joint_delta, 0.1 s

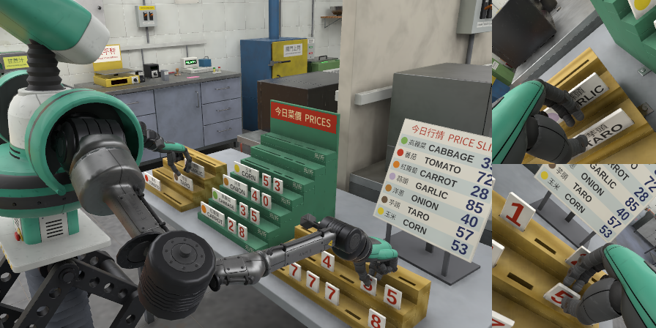R joints -8 65 6 92 64 -35 0, 502 -501 100, 20 0 -98, 98 -1 20, 13, tips 15 33 125, 24 61 126, 6 61 125, -10 40 66, -22 39 59. L joints 8 59 -16 114 31 -51 36, 514 317 119, 20 0 -98, -98 2 -20, 19, tips 15 -30 124, 24 -64 125, 6 -64 126, -10 -40 66, -21 -39 60. Torso joints 286. Base. Camera -191 -930 662, 59 73 -35, 77 -64 -3

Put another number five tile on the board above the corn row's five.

R508490486489496510493490t500506500i500494500m500495500r500500499l500500499 L499500500500500500500501t500500500m500500500r500500500l500500500 B500500500
